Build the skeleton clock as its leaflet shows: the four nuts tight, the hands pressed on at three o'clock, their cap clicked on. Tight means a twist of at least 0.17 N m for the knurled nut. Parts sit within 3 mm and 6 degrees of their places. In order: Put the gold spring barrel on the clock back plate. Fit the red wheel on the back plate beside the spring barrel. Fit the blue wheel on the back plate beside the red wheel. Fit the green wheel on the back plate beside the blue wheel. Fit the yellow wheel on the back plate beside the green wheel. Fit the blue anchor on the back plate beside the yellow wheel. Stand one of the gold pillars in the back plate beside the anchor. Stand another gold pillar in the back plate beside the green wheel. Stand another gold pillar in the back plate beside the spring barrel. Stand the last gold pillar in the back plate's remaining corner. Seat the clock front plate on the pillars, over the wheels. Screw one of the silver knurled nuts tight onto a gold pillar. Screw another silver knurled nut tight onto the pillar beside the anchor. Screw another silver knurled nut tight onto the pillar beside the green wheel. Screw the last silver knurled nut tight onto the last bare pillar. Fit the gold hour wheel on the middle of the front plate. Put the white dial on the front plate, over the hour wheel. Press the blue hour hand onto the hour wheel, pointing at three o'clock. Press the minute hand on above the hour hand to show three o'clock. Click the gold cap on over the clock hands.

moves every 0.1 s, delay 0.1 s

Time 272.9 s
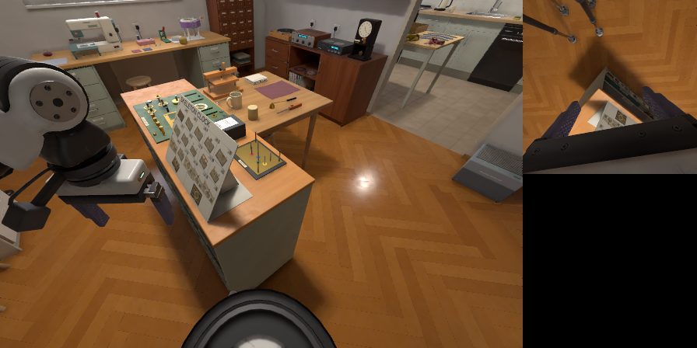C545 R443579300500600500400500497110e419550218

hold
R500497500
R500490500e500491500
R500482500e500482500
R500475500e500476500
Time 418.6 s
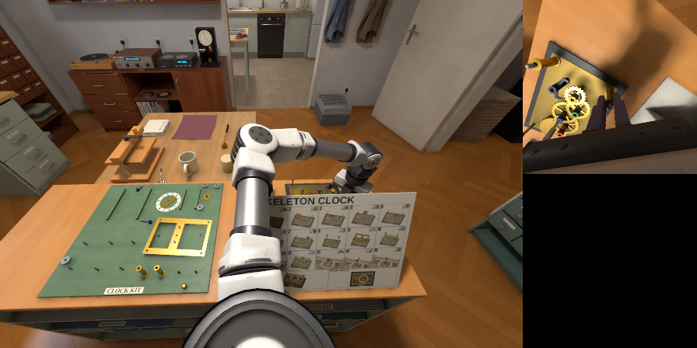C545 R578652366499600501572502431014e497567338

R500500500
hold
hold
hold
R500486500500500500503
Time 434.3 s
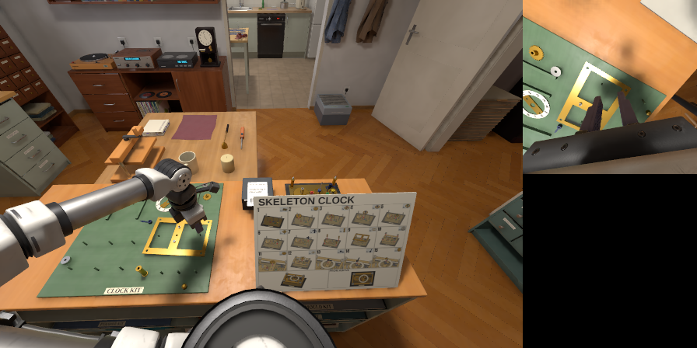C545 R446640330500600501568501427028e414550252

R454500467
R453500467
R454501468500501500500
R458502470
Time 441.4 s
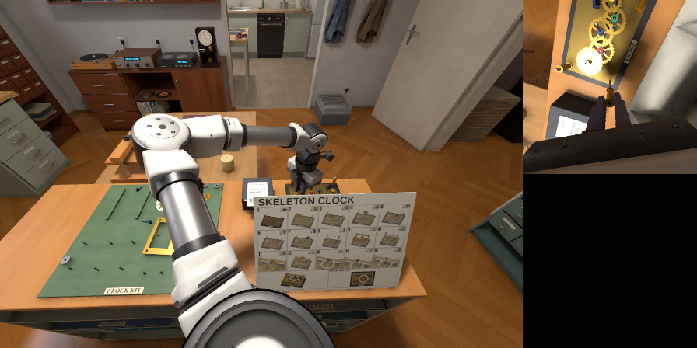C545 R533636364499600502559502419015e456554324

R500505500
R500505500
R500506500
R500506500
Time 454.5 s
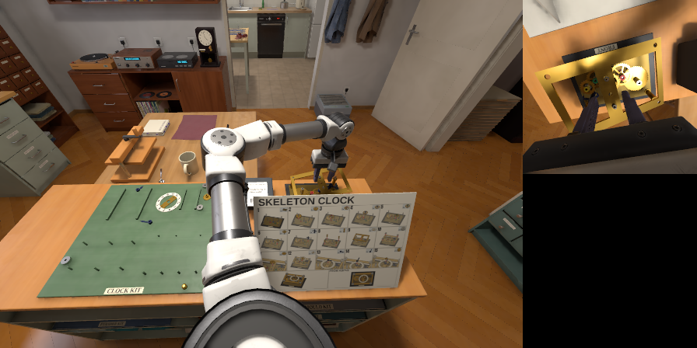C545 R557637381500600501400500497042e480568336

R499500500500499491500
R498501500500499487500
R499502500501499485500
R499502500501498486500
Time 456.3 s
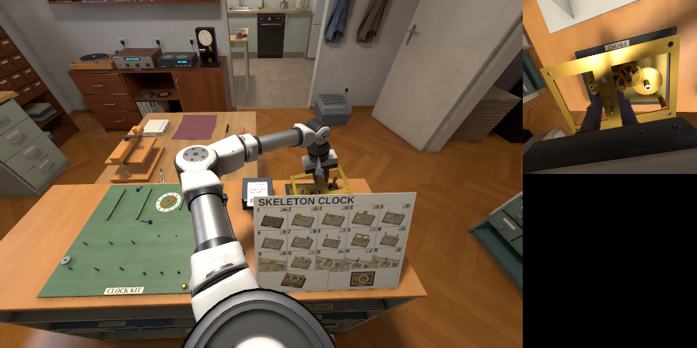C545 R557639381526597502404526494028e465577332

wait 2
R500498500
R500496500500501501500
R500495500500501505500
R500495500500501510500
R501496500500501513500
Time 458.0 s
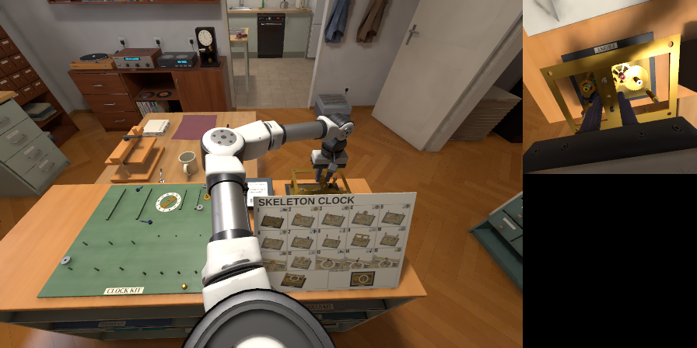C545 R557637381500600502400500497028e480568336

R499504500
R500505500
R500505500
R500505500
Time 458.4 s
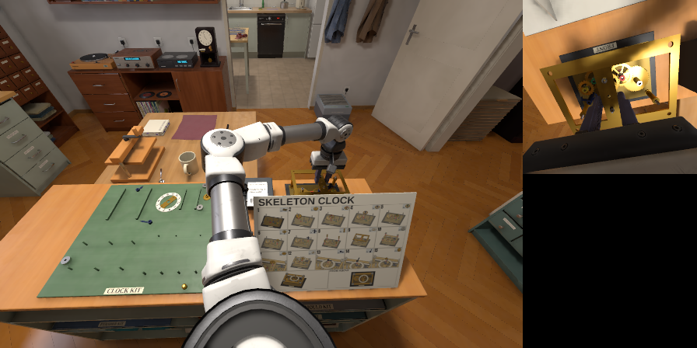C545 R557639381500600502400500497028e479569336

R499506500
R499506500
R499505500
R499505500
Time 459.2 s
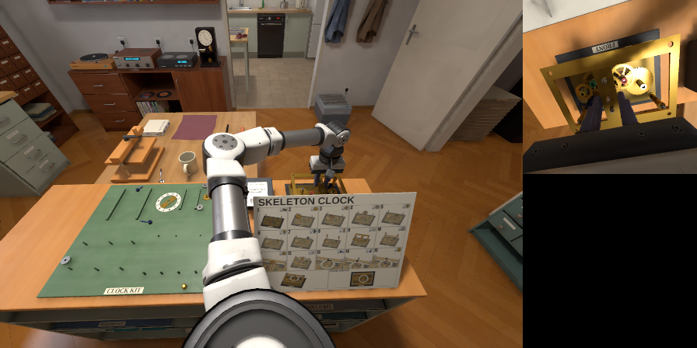C545 R557644381500600501400500497028e480571336

R499505500
R499505500
R499506500
R499506500
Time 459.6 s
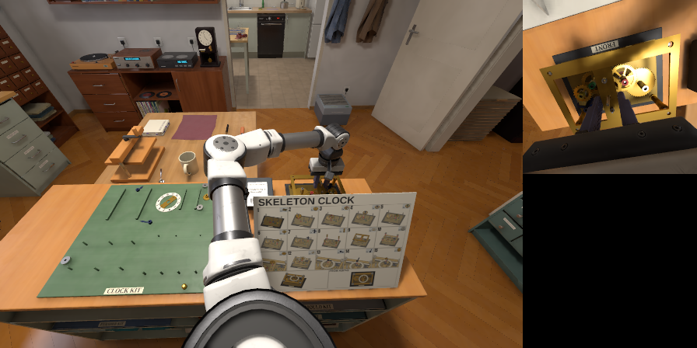C545 R557647381500600501400500497028e480573336

R499505500
R499504500
hold
hold
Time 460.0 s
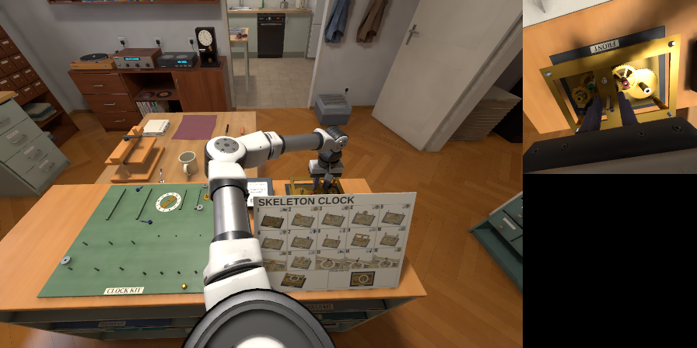C545 R557649381500600501400500497028e480574336

hold
R500500499
hold
R501499499
R501500499
hold
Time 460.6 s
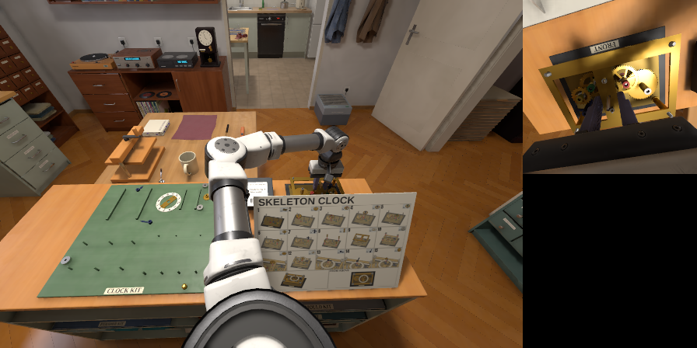C545 R558649381500600502400500497028e480574336

R500501500
R500502500
R500502500
R500502500
hold
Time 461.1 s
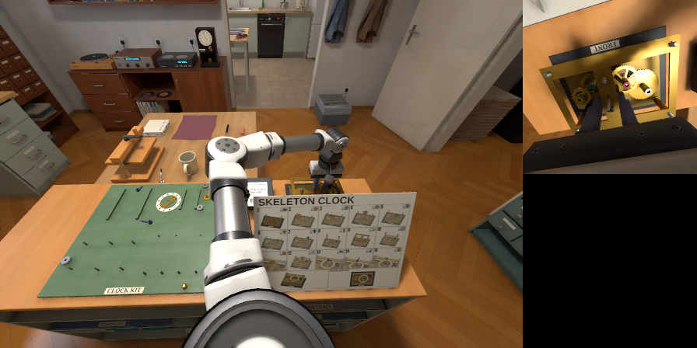C545 R558649381500600502400500497028e480574336

hold
R500499500500500500500
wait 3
R500500500500500500510
hold
hold
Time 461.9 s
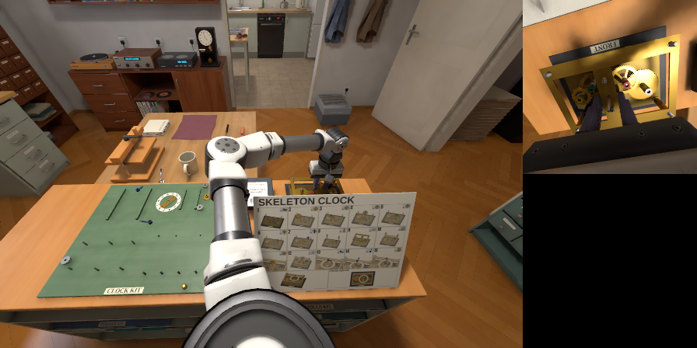C545 R557649381500600502400500497028e480574336

hold
hold
hold
R500489500500498500500
R500476500499496500500
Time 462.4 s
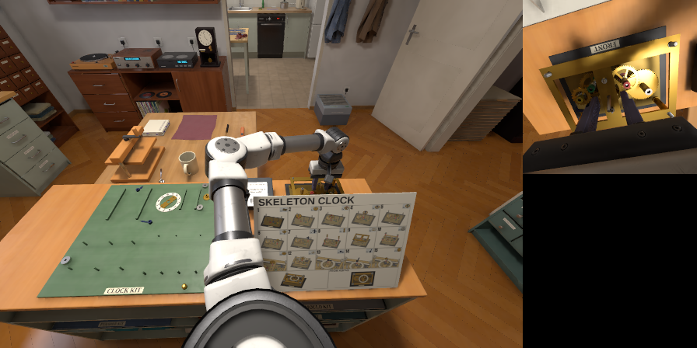C545 R558649381500600502400500497038e480574336

R499461500499491500500
R497453500500485500500
R484456501500482500500
R469467503500481500500
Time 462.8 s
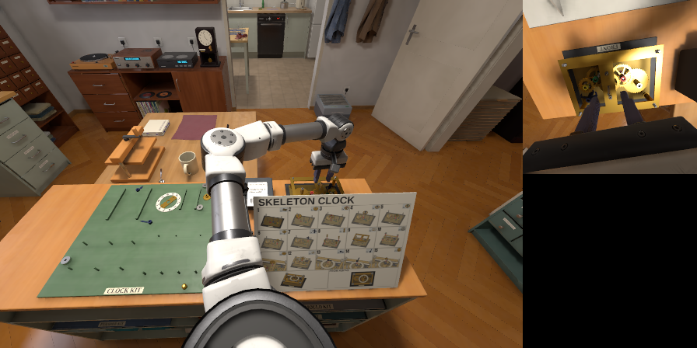C545 R557632381500600502402500481038e478564335

R455485505499481500500
R449500506499481500500
R446509506499481500500
R445510506500481500500
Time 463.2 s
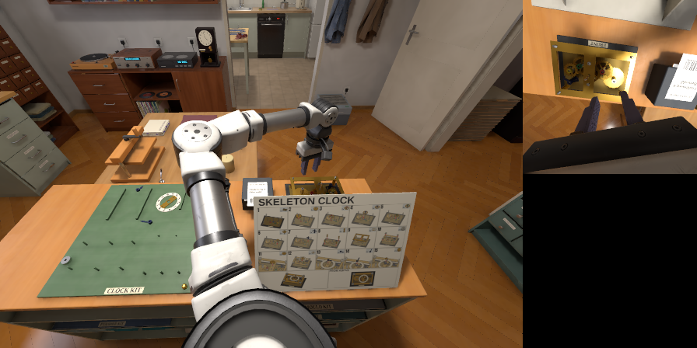C545 R541627383500600501409500458038e467561331

R445510506500481500500
R446510506500481500500
R446510506499481500500
R446509506499481500500
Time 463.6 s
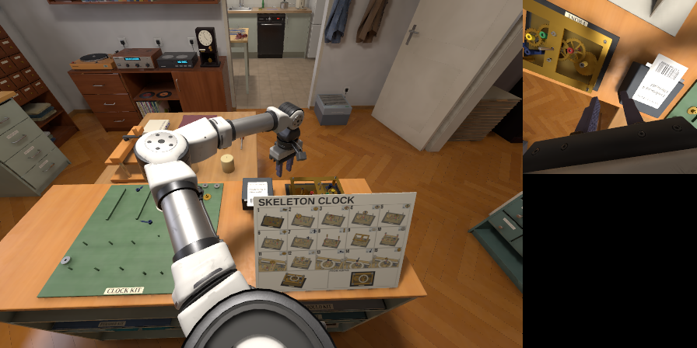C545 R518631385500600501424501435038e452562324

R446509506500481500500
R446510506500481501500
R446510506500481501500
R446509507500481500500
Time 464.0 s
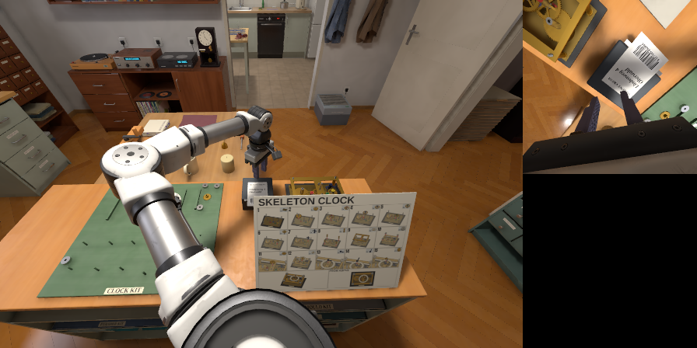C545 R495635387500600500444500417038e442564316

R446510506500481500500
R445510506499481500500
R446510507500482500500
R448511507500482500500
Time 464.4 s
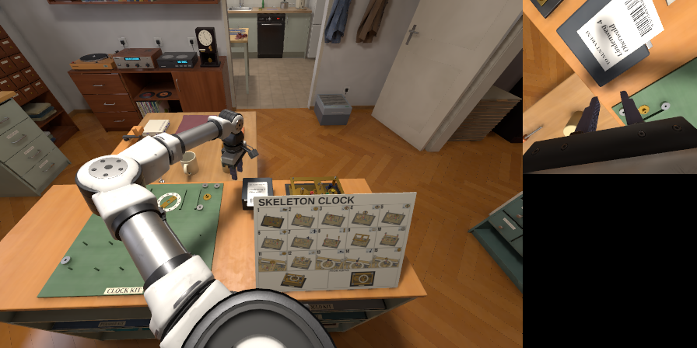C545 R473639390500600500469500405038e434566309

R455517505500483500500
R464522504500485500500
R478523503500488500500
R489520501500491501500
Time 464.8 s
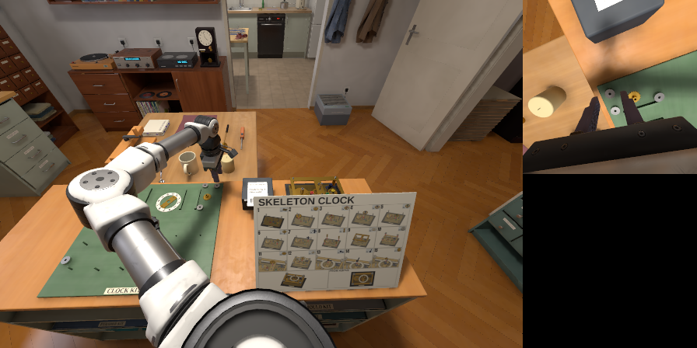C545 R454646392500600500493500400038e431570306

R497513501
hold
R500502500
hold
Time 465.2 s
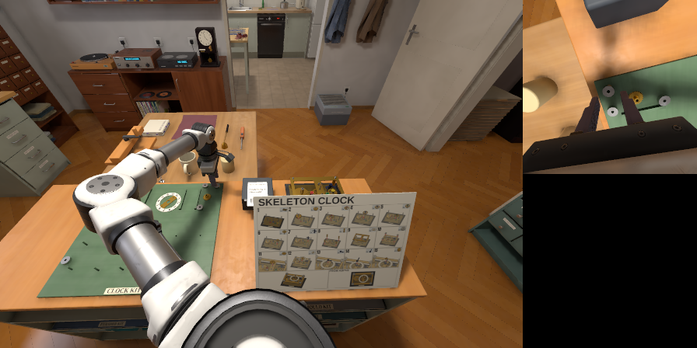C545 R451651392500600500501500400038e431573307

hold
hold
hold
R501511501
R501522502
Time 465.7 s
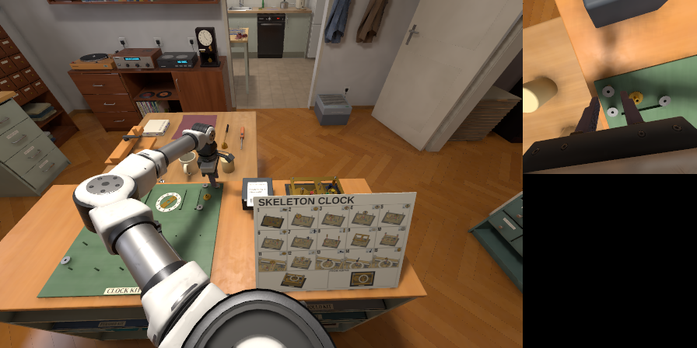C545 R451652392500600500500500400038e431573307

R501525502
R500518502
R500510500
hold
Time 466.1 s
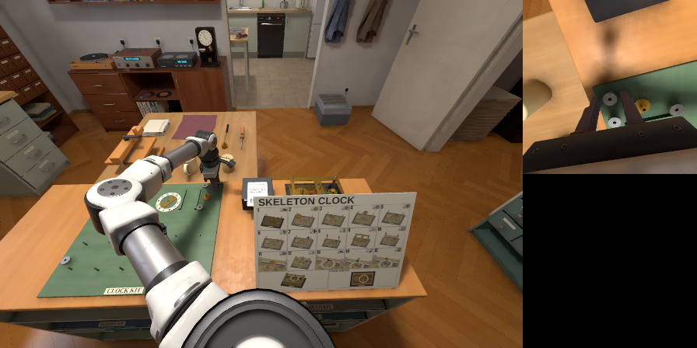C545 R451660393500600500500500400038e432578308

R500500500
hold
R500500500500500500462
R500500500
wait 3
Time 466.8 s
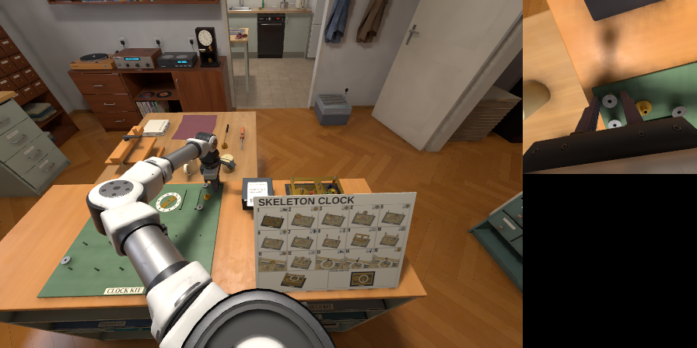C545 R451661393500600500500500400032e432579308

hold
hold
hold
R501487500500498500500
R502472499500494500500
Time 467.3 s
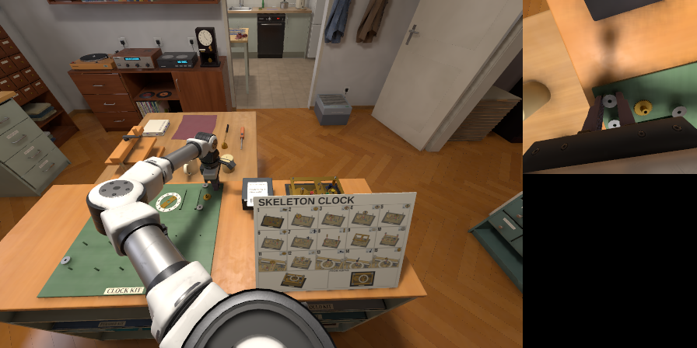C545 R451661393500600500501500400023e432579308

R509459496500486500500
R520456493500478500500
R533461488499473500500
R543471484499472500500
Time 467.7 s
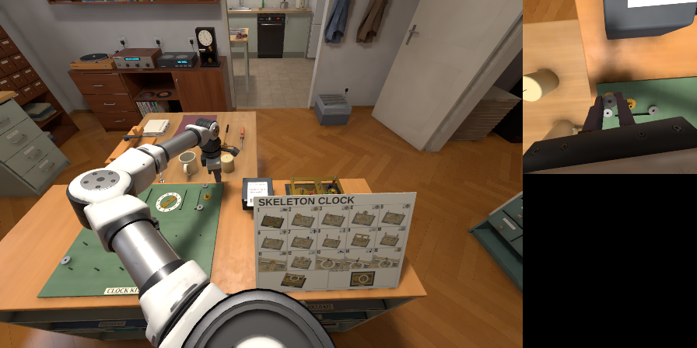C545 R457645391500600501524501403022e431570306

R550484482499472499500
R553492481500472499500
R554497481500472500500
R555499481500472500500
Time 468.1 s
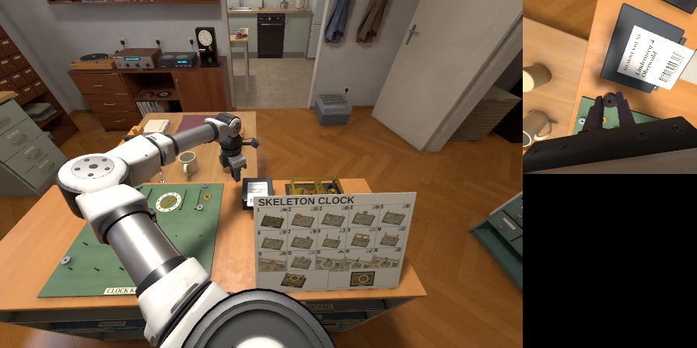C545 R478638384500600501560500420022e433562306

R555500481500471500500
R554500480500471499500
R553500480500472499500
R553500481500472500500
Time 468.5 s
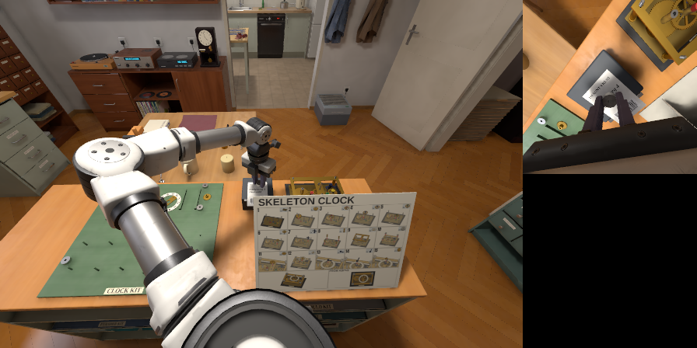C545 R500638376501600502587500450022e438557311

R554500481499472500500
R554500481500472500500
R549501482500474500500
R542503484500477500500
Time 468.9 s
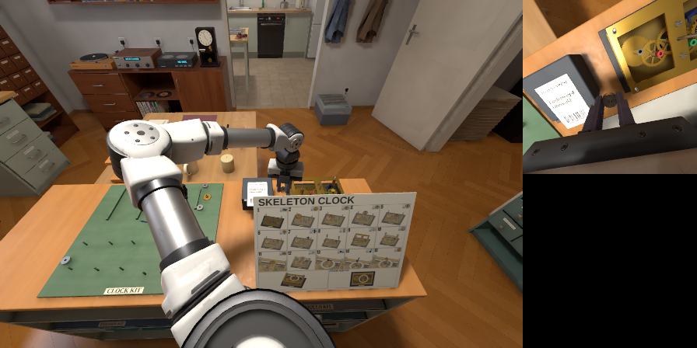C545 R522638368500600502599500487022e448554319

R529508490500482500500
R517512494500488500500
R507510498500494499500
R503505499
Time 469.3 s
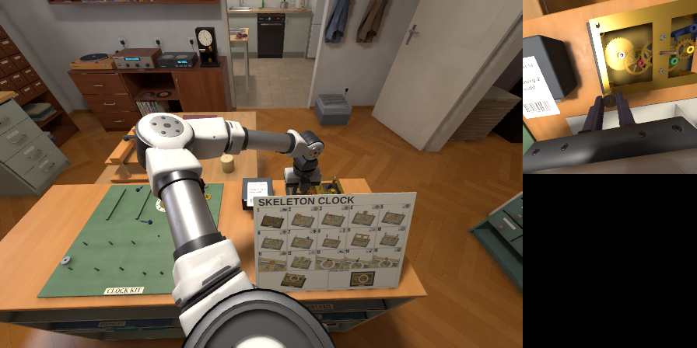C545 R533642364500600502600500510022e457553324

R501502500
hold
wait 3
R500501500
R499503500
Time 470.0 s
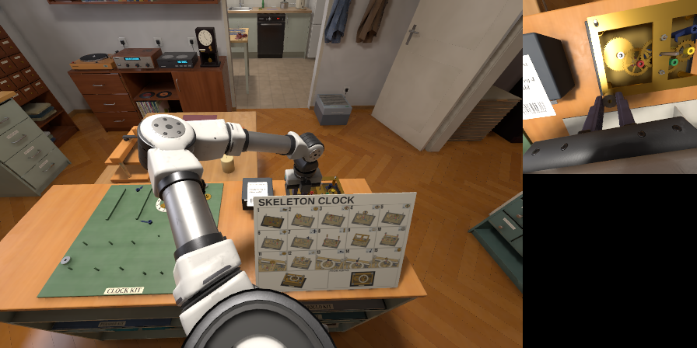C545 R534643364501600502599499510022e457554325

R499505501
R499506501
R500506500
R500506500
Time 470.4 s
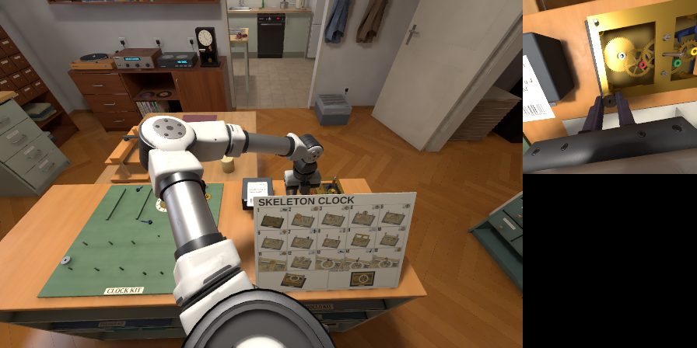C545 R533645364501600502599499510022e457555325

R500506500
R500506500
R500500500
hold
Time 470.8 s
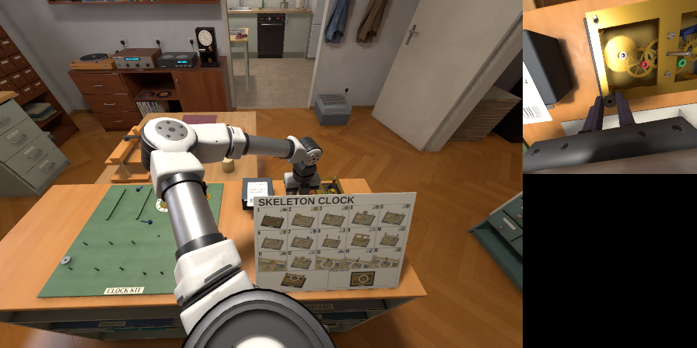C545 R533647364501600502599499510022e458556325

hold
hold
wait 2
R500500501500503500500
R501500501500521500500
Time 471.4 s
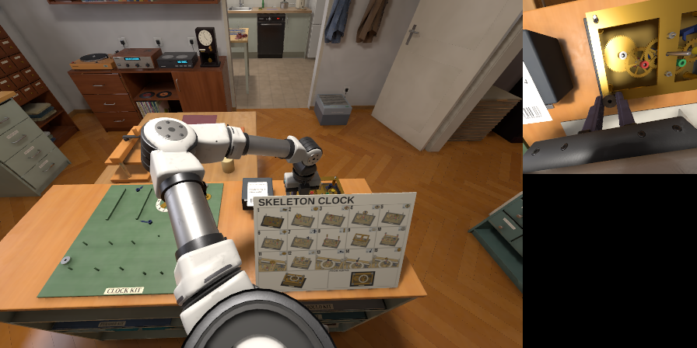C545 R533647364501600502600499510022e458556325

R501500501501541501500
R501500501501552501500
R501500501501554500500
R501500501501554500500
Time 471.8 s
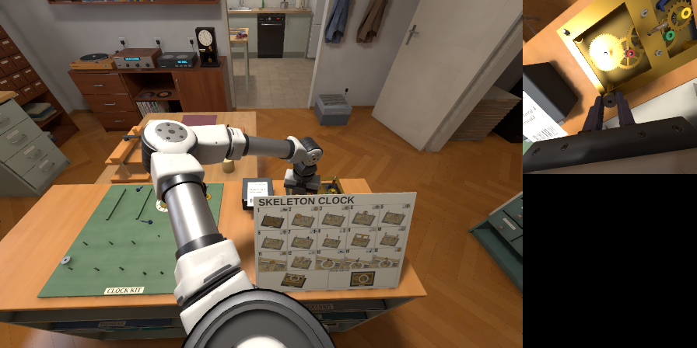C545 R533647364500600502589501455022e457559325

R501500501501554501500
R501500501501554501500
R501500501501554500500
R501500501501554500500
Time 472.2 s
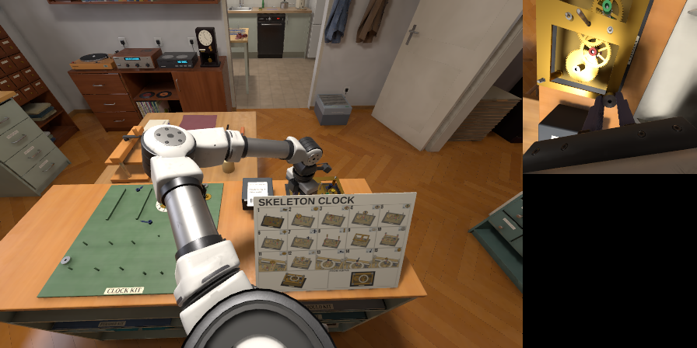C545 R533647364500600502543502410022e456560326

R501500501501554500500
R501500501501554500500
R501500501501555500500
R501500500501555500500
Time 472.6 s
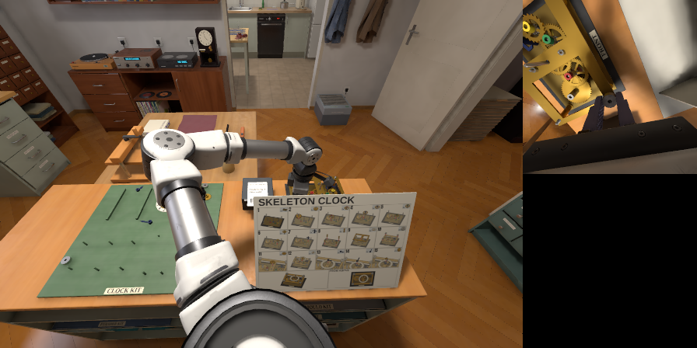C545 R533647364500600502469502405022e455562325

R501500500501554500500
R501500500502554500500
R501500500501554500500
R501500500501554501500
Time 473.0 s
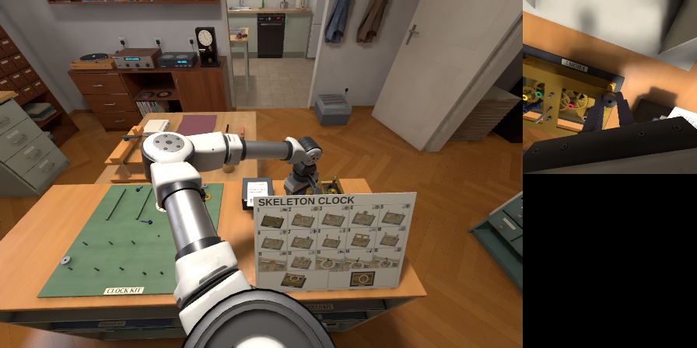C545 R533647364500600502407501462022e455564325

R501500500501554501500
R501500500501554501500
R500500500500553501500
R500500500501553501500
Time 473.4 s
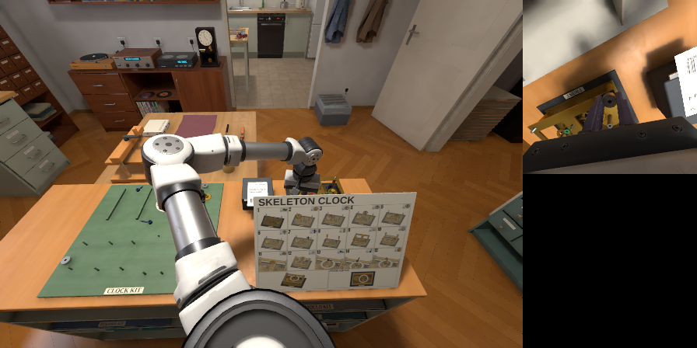C545 R533647364500600502407500537022e454566325

R500500500501550501500
R500500500500533501500
hold
hold
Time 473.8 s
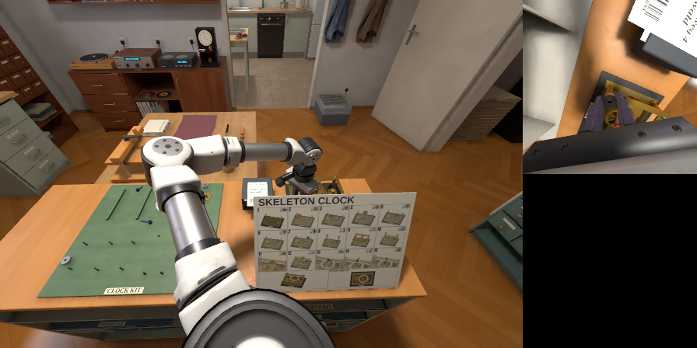C545 R533647364501600502440499580022e454566325

hold
R500500500500500500510
R500500500500500500509
hold
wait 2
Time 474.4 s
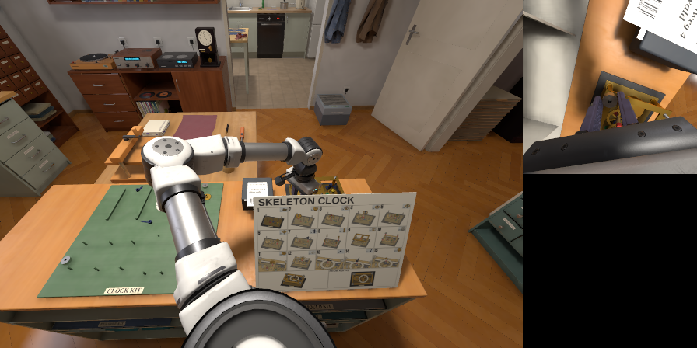C545 R533647364500600502442499581031e454566325

hold
R500500500500488500500
R500500500500466500500
R500500500500449500500
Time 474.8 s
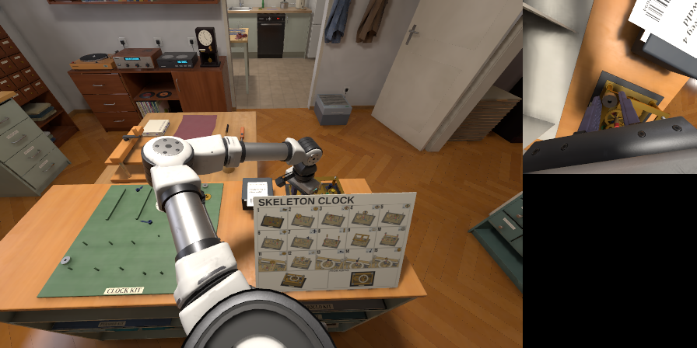C545 R533647364500600502433499574031e454566325

R500500500500443499500
R500500500500442499500
R500500500499442499500
R500500500499443499500
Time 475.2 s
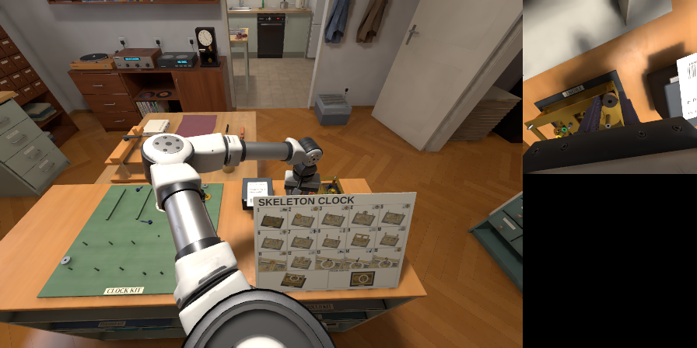C545 R534647364500600502400500492031e455564325

R500500500500443499500
R500500500500442500500
R500500500499442499500
R500500500499442499500
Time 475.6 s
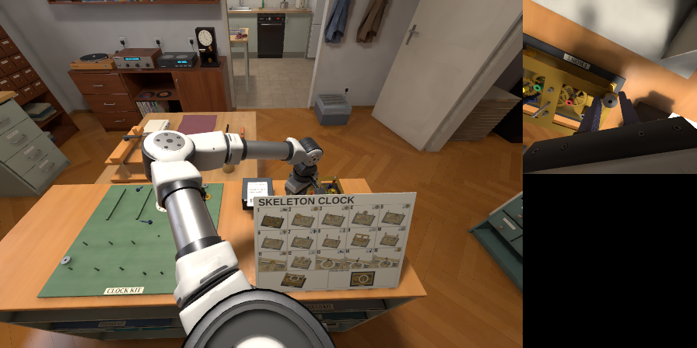C545 R534647364500600502430502429031e455563326

R500500500500442499500
R500500500500442500500
R500500500500442499500
R500500500500443499500
